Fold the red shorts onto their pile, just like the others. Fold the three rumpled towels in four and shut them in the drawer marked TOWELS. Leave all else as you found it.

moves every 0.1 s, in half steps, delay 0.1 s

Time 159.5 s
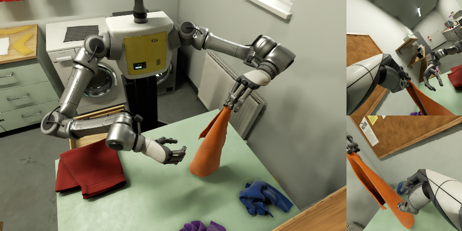C549 R510659352568550553561500421031t515527635i525574635m507574635r489574631e382664379 L552611364456582462561558554000t517458635i527445636m507446636r489449632e610627469

Lt506456475
Lt506456475
R499502506 Lt506456475
R503506514502502498500 Lt506456475
R506510521501502496500 Lt506456475
R509514527503504495500 Lt506456475
R514518530503504495500 Lt506456475
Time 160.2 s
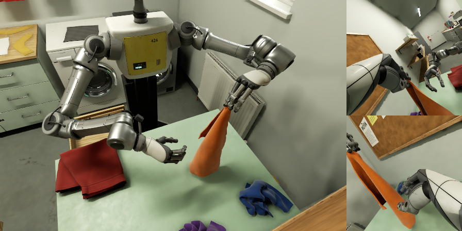C549 R511660354569549553561500421031t515527635i525574635m507574635r489574631e382666380 L551611364456582462561558554000t517458635i527445636m507446636r489449632e610627469

R516518531505504493500 Lt506456475
R519518533505504493500 Lt506456475
R518518531505504493500 Lt506456475
R520520531505504493500 Lt506456475
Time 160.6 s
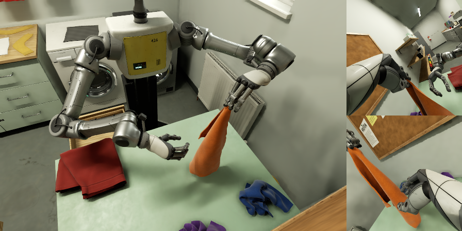C549 R515664360573544552558500419031t515527635i525574635m507574635r489574631e385674385 L552611364456582462561558554000t517458635i527445636m507446636r489449632e610627469

R520518531505506493500 Lt506456475
R522516528503506495500 Lt506456475
R523514526503504495500 Lt506456475
R527514525 Lt506456475
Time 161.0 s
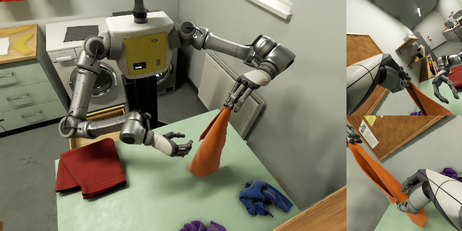C549 R520667366577539551555500417031t515527635i525574635m507574635r489574631e389683391 L552611364456582462561558554000t517458635i527445636m507446636r489449632e610627469

R529514525 Lt506456475
R529514523 Lt506456475
R529512523 Lt506456475
R529510523 Lt506456475
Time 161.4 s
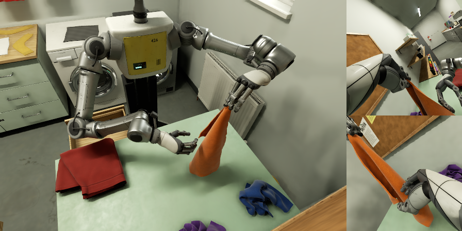C549 R526671370577538551555500416031t515527635i525574635m507574635r489574631e396688394 L552611364456582462561558554000t517458635i527445636m507446636r489449632e610627469

R527510521 Lt506456475
R522508518 Lt506456475
R515504513 Lt506456475
R508500509 Lt506456475
